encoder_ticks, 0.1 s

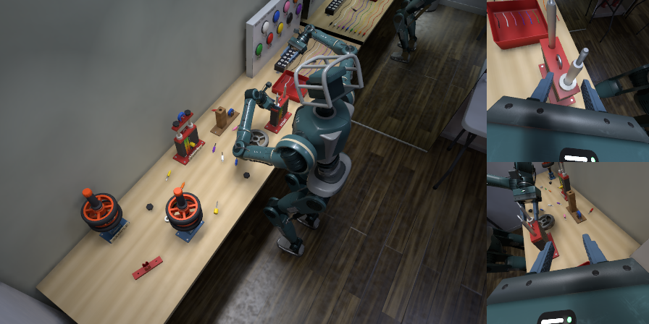R joints 110 80 -113 64 -22 90 -93, 451 -461 278, 25 86 -45, 96 -27 1, 56. L joints 58 0 -59 87 88 -81 135, 354 -177 183, -36 -64 -68, -87 49 0, 54. Torso joints 371. Base. Camera -249 1058 1521, 33 -49 -81, -84 -54 -1
3295,2962,760,2776,1794,3070,993,56,2710,2049,1376,3042,3046,1129,3587,54,371,0,0,2048

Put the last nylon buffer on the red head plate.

3295,2962,760,2777,1794,3070,993,56,2719,2059,1389,3047,3058,1115,3588,54,371,0,0,2048
